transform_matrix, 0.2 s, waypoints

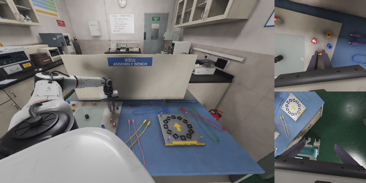R 335 -163 524, 0 0 -100, 0 -100 0, 128. L 293 660 37, 0 0 -100, 96 -28 0, 19. Base. Head 54 32. Camera 123 73 575, 50 68 -53, 81 -59 0
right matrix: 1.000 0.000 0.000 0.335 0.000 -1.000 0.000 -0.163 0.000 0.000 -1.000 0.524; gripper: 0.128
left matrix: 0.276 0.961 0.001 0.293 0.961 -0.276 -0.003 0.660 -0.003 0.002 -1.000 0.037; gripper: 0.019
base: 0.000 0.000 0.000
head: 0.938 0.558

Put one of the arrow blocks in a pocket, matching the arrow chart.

left matrix: 0.301 0.954 0.001 0.297 0.954 -0.301 -0.003 0.654 -0.003 0.002 -1.000 0.064; gripper: 0.000
